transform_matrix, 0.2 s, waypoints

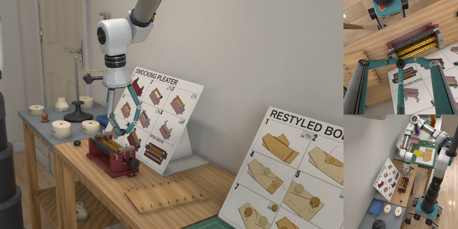R 366 -14 132, 9 7 -99, 71 69 11, 19, tips 0 -15 197, 13 8 198, -14 9 198. Camera 4 -1041 500, 44 85 -28, 89 -45 3
matrix: -0.696 0.712 0.094 0.366 0.718 0.693 0.067 -0.014 -0.017 0.114 -0.993 0.132; gripper: 0.019; thumb: 0.000 -0.015 0.197; index: 0.013 0.008 0.198; middle: -0.014 0.009 0.198

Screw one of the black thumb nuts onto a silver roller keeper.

matrix: -0.762 0.647 0.009 0.376 0.647 0.762 0.006 -0.027 -0.003 0.010 -1.000 0.113; gripper: 0.021; thumb: 0.000 0.007 0.189; index: -0.019 -0.011 0.182; middle: 0.018 -0.010 0.182
